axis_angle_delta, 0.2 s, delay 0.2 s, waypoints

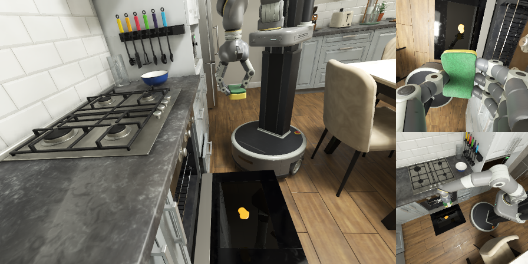R 659 227 915, -1 0 -100, 77 -64 0, 45, tips 0 -36 176, 30 31 178, 0 32 178, -30 31 178. Camera 1226 720 1159, -50 -70 -51, -76 64 -12

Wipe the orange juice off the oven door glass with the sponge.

position: 3.2 6.8 -2.4; rotation: 0.05 -0.08 -1.00 4.7; gripper: 2.9; thumb: 0.0 0.5 -0.1; index: 0.0 -0.3 -0.1; middle: 0.0 -0.3 0.0; ring: 0.0 -0.3 -0.1
